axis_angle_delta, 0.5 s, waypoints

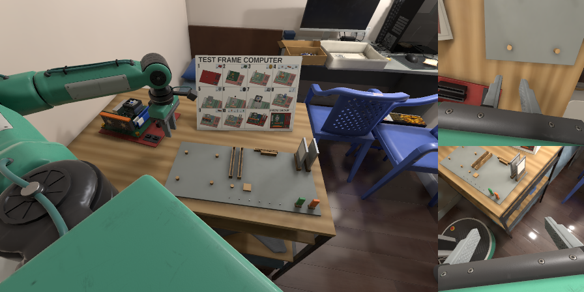R 502 -244 286, 18 66 -73, 97 -22 4, 110. L 377 488 134, 0 1 -100, -90 -43 -1, 29. Base. Head 40 47. Camera 114 52 573, 52 44 -73, 64 -77 0

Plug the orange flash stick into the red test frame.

right position: 0.0 -0.1 0.0
left position: 5.2 -20.4 -0.6; rotation: -0.21 -0.04 0.98 2.6
base: 0.0 0.0 0.0
